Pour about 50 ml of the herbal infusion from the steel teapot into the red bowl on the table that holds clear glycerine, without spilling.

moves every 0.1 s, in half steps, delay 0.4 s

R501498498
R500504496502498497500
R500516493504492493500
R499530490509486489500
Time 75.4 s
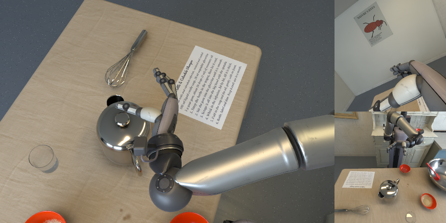C563 R493628328429515569569495572081t513490603i518589604m503590605r489590602e577609298

R498540489512482484500
R497552486517478477500
R496560483520474472500
R495566482521470471500
R496566481521468471500
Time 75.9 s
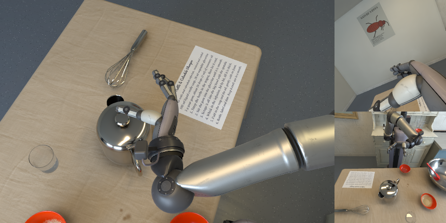C563 R493631327427516566565490575081t513490603i518589604m503590605r489590602e578608298

R496564483522468469500
R496564483520468468500
R496562483520468468500
R496558483520468468500
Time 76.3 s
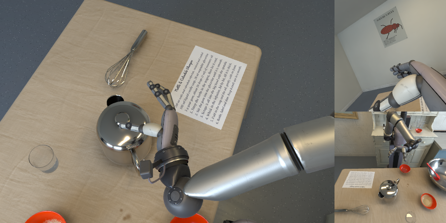C563 R492640325421520558553475581081t513490603i518589604m503590605r489590602e578608298

R495556485520468468500
R495554485520468468500
R495554485520468468500
R494552484520468468500
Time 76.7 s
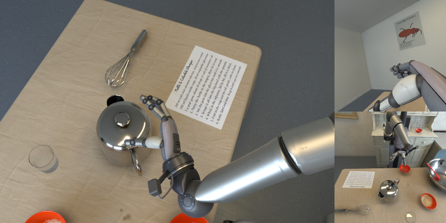C563 R491651322416528545531457585081t513490603i518589604m503590605r489590602e578608298

R492550486520468468500
R492550486520468468500
R494550487520468468500
R494550484520468468500
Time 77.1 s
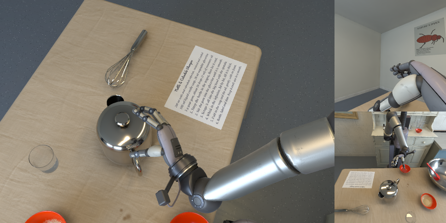C563 R490662319415541532502442581081t513490603i518589604m503590605r489590602e578608298

R494550484520468468500
R494550484520468468500
R492550486520468468500
R491550485520468468500
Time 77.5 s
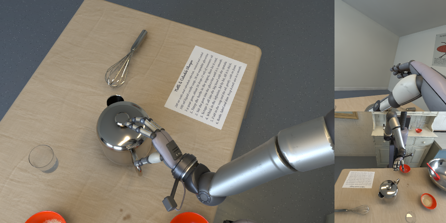C563 R488671316418554522476434572081t513490603i518589604m503590605r489590602e577609299

R491550485520468468500
R492550483520468468500
R492550483520468468500
R492550483520468468500
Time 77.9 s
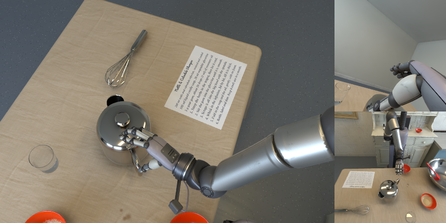C563 R487680314426566515452433557081t513490603i518589604m503590605r489590602e576610300

R492546483518472471500
R494540484516476475500
R494532487514480478500
R496524491511484483500
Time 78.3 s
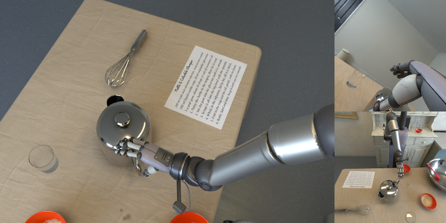C563 R486690311438578510430439538081t513490603i518589604m503590605r489590602e574611301

R497516493508488488500
hold
R499502497
hold
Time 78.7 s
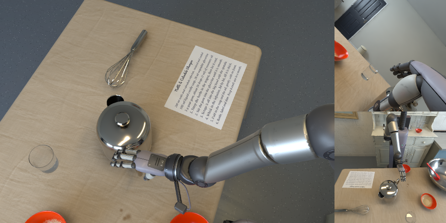C563 R485697309448585510418447522081t513490603i518589604m503590605r489590602e572613301

hold
hold
hold
hold
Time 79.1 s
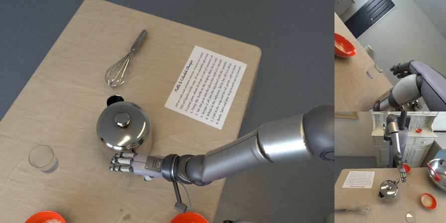C563 R485698308451587510415450517081t513490603i518589604m503590605r489590602e572613301

R501496498
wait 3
R499502497
R502514497
R504532493
R507550493
R510566492
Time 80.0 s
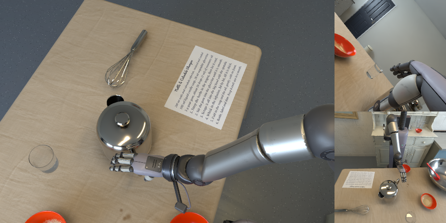C563 R485698308451587510415450517081t513490603i518589604m503590605r489590602e572613301

R515574495500498500500
R524574499
R542562505
R558546513500502500500
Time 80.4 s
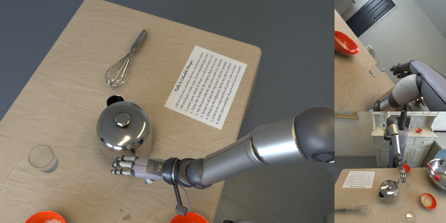C563 R486705307451587510415450517081t513490603i518589604m503590605r489590602e568617302

R572526517500506500500
R581512521500510500500
R584508528500514500500
R584506535498516499500r499496502
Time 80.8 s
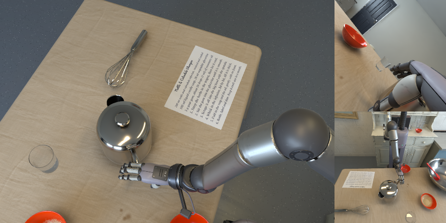C563 R490716307451587510415450517081t513490603i518589604m503590605r489590602e564622304

R579504543498518499500r498496502
R575502553501514498500r497495502
R568502560507504497500
R562500566513490494500r497496501
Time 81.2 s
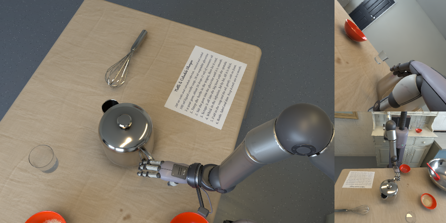C563 R504718312451586513416450521081t513490603i518589604m503590605r491593601e566621307

R555500570520478491500
R548498573524472489500
R541498574526468488500r498500500
R537496576526464488500r498501500
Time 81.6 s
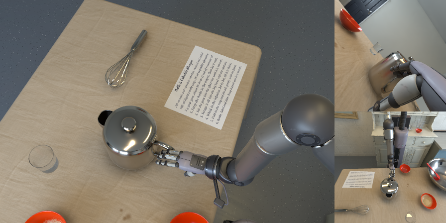C563 R516718321453587518416450522081t513490603i518589604m503590605r490589602e569619311

R532494577527464487500r498502500
R530492579526464486500
R525490580526464486500r498502500
R521490582526464486500
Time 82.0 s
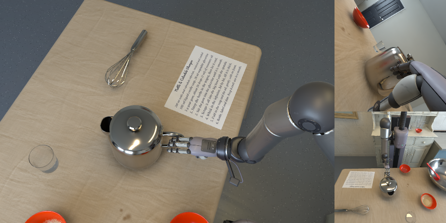C563 R523718333455587522411454499081t513489603i518589604m503590605r489587603e573618316

R516486579524464485500r499501499
R513480570521468485500r499501499
R510462544516476489500
R508444517510486495500
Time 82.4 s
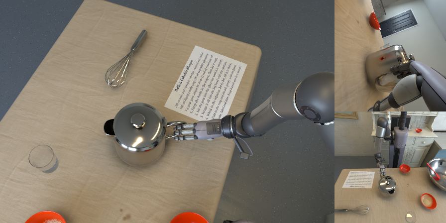C563 R528717346457586526411463473081t513489603i518589604m503590605r489590603e576618321

R507426497
R504418490
R504416490r500501500
R500418493r501500500
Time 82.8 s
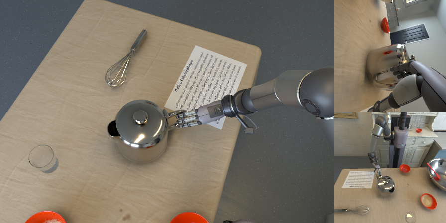C563 R530714355459587527414473457081t513489603i518589604m503590605r489590602e577617322

R500428496
R500442496
R500462496
hold
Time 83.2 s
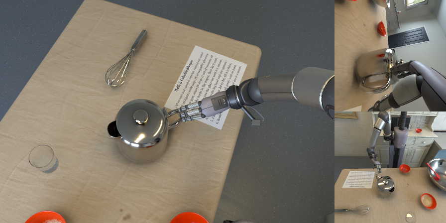C563 R530699354458586528415474455081t513489603i518589604m503590605r489591602e584608312

hold
hold
hold
Rt504502501i500502499
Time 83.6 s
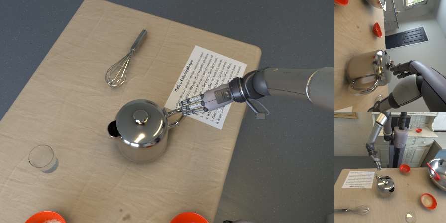C563 R530691354458586528415474455081t513489603i518589604m503590605r489590602e587605308

Rt528520501i501511495m500507499r500502499
Rt548546491i503519490m500517496r499510496
Rt545568474i504528480m500532486r498522489
Rt515576461m500530483r497525485
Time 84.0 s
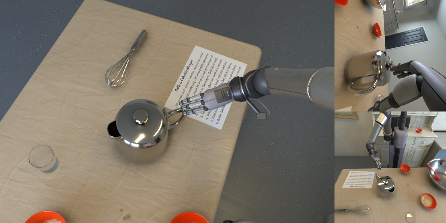C563 R530691354458586528415473455081t513490603i518589604m503590605r489590602e587605308

Rt490557467m500516490r497519486
Rm500508493r498510491
Rt488511495m500502498
Rt496502500i500488507m501494504r500498501
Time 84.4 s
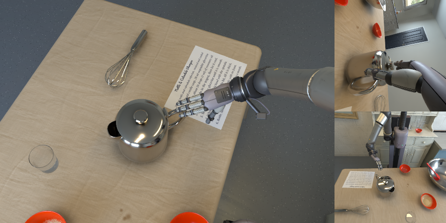C563 R530691354458587528415473455059t565541590i521610592m503614598r488606595e587605308

Rt501499501i499468509m501472512r501483510
Rt501498502i498457503m501455508r503462511
Rt502497502i498467495m500456499r503456503
Rm500473495r502464495
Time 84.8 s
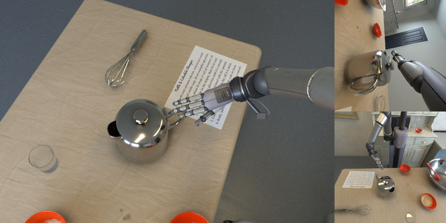C563 R530691354458587528415473455024t551584564i522616587m503626588r485620584e587605308

Rt503498500i500494497
Rt502499500i500497498m500496498
Rr500498499
R500500500497502501500
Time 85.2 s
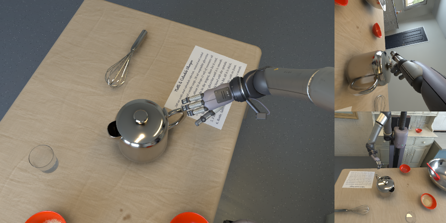C563 R530691354458587528415473455000t552582567i519571590m504575595r489573592e587605308

R501502503492504502500
R501506506485508502500
R504508509476510504500
R504510512469514504500
R506512513462516507500
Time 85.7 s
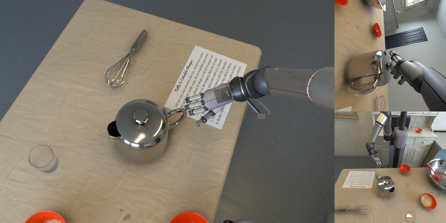C563 R530691354458587527414473456000t554581567i519568588m504571594r489566589e587605309

R506514513460518507500
R505514515457520508500
R505514515458520506500
R505514515456522505500
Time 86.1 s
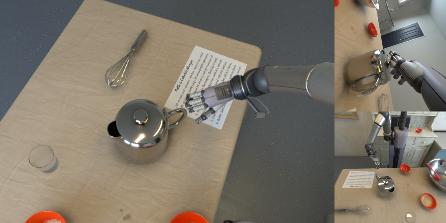C563 R531693355458589517413466466000t554581567i519568588m504571594r489566589e588606314

R506512513456522505500
R506512513456522505500
R505510510458522506500
R504510509458524506500
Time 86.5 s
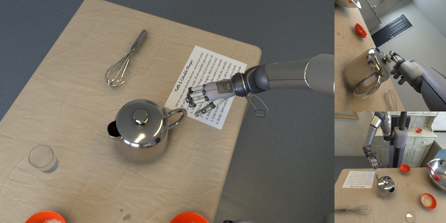C563 R532695358455589500412456486000t554581567i519568588m504571594r489566589e590609323

R504510509457524504500
R502510508457524504500
R502508508457524504500
R503508507457524504500
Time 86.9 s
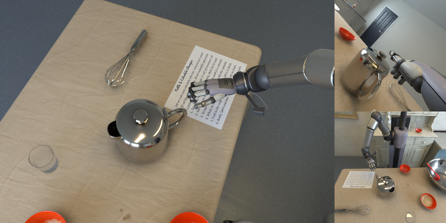C563 R533698359451586484413452509000t554581567i519568588m504571594r489566589e592612329

R503506507457524504500
R502508504457522504500
R501508506456522505500
R501508506456520505500
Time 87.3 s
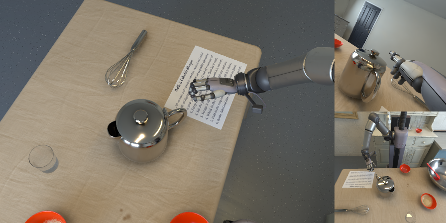C563 R533699361446579470417455533000t554581567i519568588m504571594r489566589e594615333

R501508506456520505500
R500510504455518504500
R500510504455518504500
R498512506455516504500
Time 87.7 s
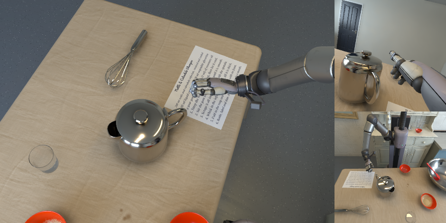C563 R533700362439568459424465554000t554581567i519568588m504571594r489566589e597617337

R500512507456516503500
R501512506456514503500
R500510504458514502500
R500510504463512502500
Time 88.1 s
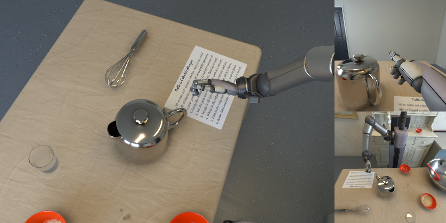C563 R533702362433554450431479570000t554581567i519568588m504571594r489566589e599621341

R500508504468510501500
R499506502476506501500
R500502500485504502500
R499500497492502502500
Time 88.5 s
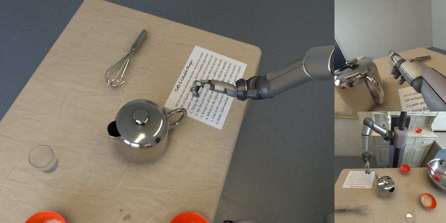C563 R533703363428541444437495577000t554581567i519568588m504571594r489566589e600623344

hold
hold
hold
R490504494
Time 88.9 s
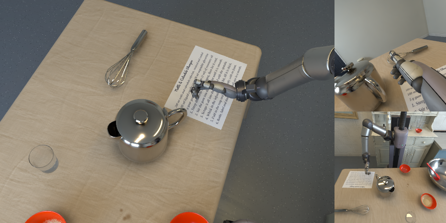C563 R532704364425530442441507580000t554581567i519568588m504571594r489566589e601626346

R478512490499500502500
R465518485498502503500
R455522481498502506500
R452524479498502506500
R450524475498502506500
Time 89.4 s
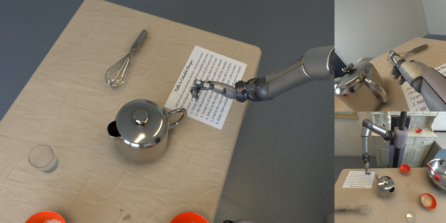C563 R531705364424529441441508580000t554581567i519568588m504571594r489566589e601627346

R451520473
R454516468
R464512460
R476508456
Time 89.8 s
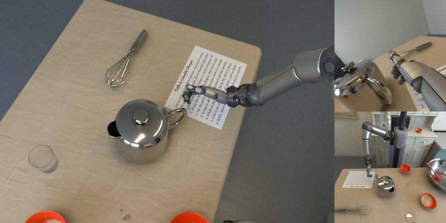C563 R524708361423526442441507581000t554581567i519568588m504571594r489566589e597632349

R486506458
R497504465
R499502476
hold
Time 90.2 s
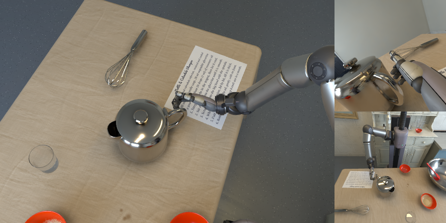C563 R517711355422525442442507581000t554581567i519568588m504571594r489566589e592635348

hold
hold
hold
Ri500489494m500488493r501489493
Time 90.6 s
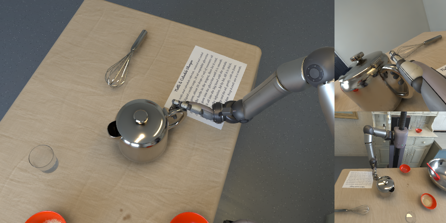C563 R516712350422525442442507581000t554581567i519568588m504571594r489566589e591635348

R498498499499500502500
Ri500490494m500488493r501489493
R497498498i499491493m500490492r500491492
Ri499492492m500491491r500492492
R497498498501502503500i500493492m500492491r500493491
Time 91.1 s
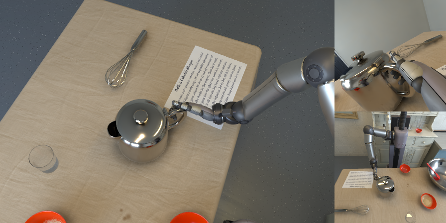C563 R516712350422525442442507581000t554581567i519562585m504564590r489560585e591635348

Ri500495491m500494491r500494491
R497498498i500495491m500494490r500495491
Ri500495491m500495490r500495490
R497498498i500495491m500495490r500495490
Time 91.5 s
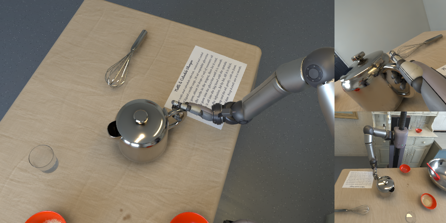C563 R515712350422524442442507581000t554581567i518551576m504552579r490548575e591635348

R498498499499502502500i500495491m500495490r500496490
R498498499i501500500m501500500r500500501
R498498499t499500500i500500499m500500499r500500499
R498498499t498500500i500500499m500500499r500500499
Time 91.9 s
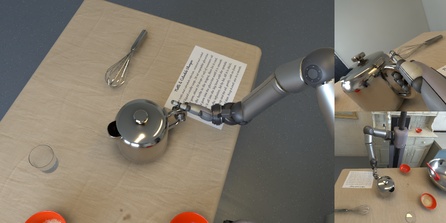C563 R515712350421523443442506581000t554581567i519544565m504545567r490542564e591635348

Rt498501500i499500498m499500498r500500498
R497498498501502503500t496502499m500500498r500500499
R497498498t495502499i500500498m500500498r500500499
Rt496501499
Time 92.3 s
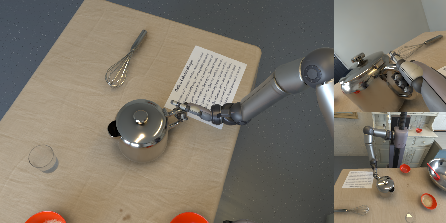C563 R514712350421522443443506582000t553581567i519542561m505543563r490540559e591636348

R497498498t497501499m500500498
R497498498499500502500t497501500m500500499
Rt498501500i500500499m500500499r500500499
R496498500m500500499
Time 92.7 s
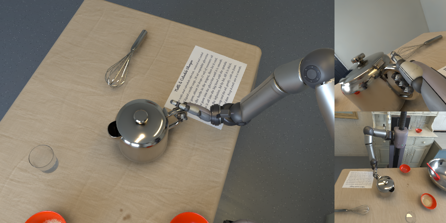C563 R514712350420522444443505582000t549583566i519542559m504542560r490540557e590636348

R496498500499502502500i500500499r500500499
Rt501500500i500500498m500500497r500500498
R497498498501502503500t503499501
Rt505498501i500500498r500500498
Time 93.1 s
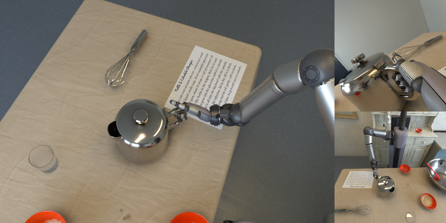C563 R513712350420521444444505582000t546584565i519541558m504542559r490539557e590637348

R499498497501500503500t506497501i500500498m500500498r500500498
R499498497498500503500i500500498m500500498
Ri500500498m500500498r500500498
R501498498498500503500t500500501i500500498m500500497r500500498
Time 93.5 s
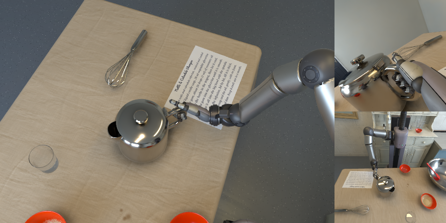C563 R513712351419520445445505583000t549583566i519541556m504542556r490539555e590637349

R501496498500502504500t496502500i500500498
Rt495502499i500500498r500500498
R501496498500502504500t497501499i500500498m500500497
Rt497501499i500500498r500500498
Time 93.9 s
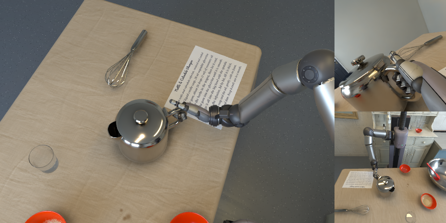C563 R512712351419518445445504583000t553581567i519540555m504541555r490539553e590638349

R501496498498500503500i500500497
R501496498498500503500m500501497r500500498
R500496500500500504500
R501496498500502504500m500501497r500500498
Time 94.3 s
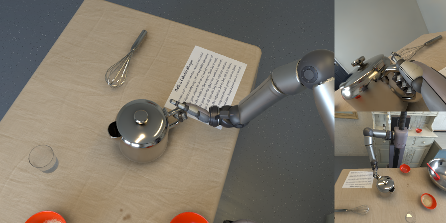C563 R512711351418516445445504584000t550582566i519540554m504540554r490539552e590639349

R501496498500502504500t499501500
Rt498501500i500501499m500501499r500500499
R499496497500500504500m500501499
R499496497500500504500
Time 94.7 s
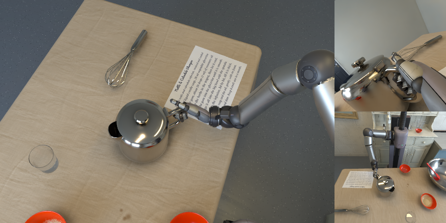C563 R512711351417514446446503584000t548583566i519539553m504539552r490538550e591640350

R499496497500500504500
R499496497498500503500i501500497m500501497r500501497
R498496499497500505500
Rm500501497
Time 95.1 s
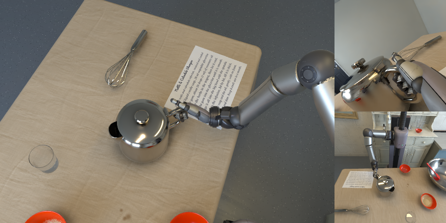C563 R512711351416512446446502584000t547583566i519539553m504539552r490538550e591640350

R499496497498502506500t499500500i500501497m500501497r500501498
R501494498498502506500m500501497
R501494498497500508500i500501498m500501498r500501499
R501494498496500510500
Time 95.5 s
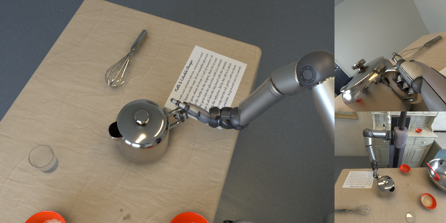C563 R512711351416510447446502584000t547584566i519538552m504538551r490538548e591641351

R501492498494500513500i500501497m500501497r500501498
R501492498496502514500
R501490498495502516500
R502490497495502516500m500502497r499501498
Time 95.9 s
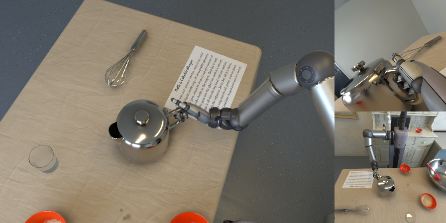C563 R512710351415508447447502585000t546584566i519538552m504538549r490537548e591642351

R501488498494502517500m500502497r499501498
R503486499494502517500
R503486499493504519500m500502497r500501498
R501484498493504519500m500502498r500501498
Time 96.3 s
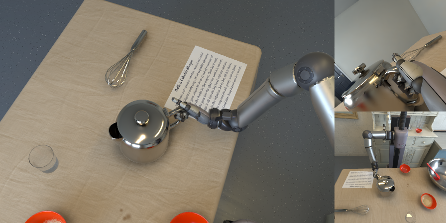C563 R512710351415501448448500585000t546584566i519538552m504537547r490537547e591645352

R501484498493506519500r500501498
R501484498494506517500r500501498
R501484498494506517500r500501498
R501482498493504519500r500501498
